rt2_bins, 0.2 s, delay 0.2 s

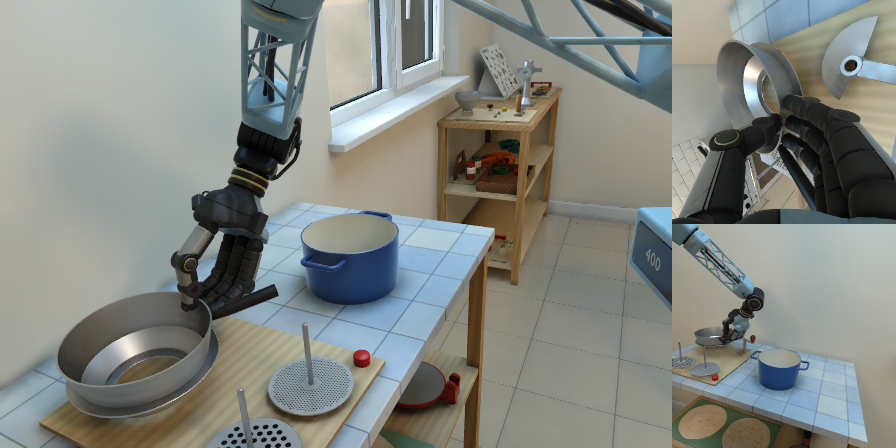R 765 -135 126, 37 52 -77, -45 -62 -64, 0, tips 0 -12 175, 30 7 176, 0 11 177, -30 8 177. Camera 463 507 520, 12 -91 -39, -99 -10 -7

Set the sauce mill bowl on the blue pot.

0 117 112 149 129 128 130 254 128 128 128 128 128 128 128 128 128 128 128 128
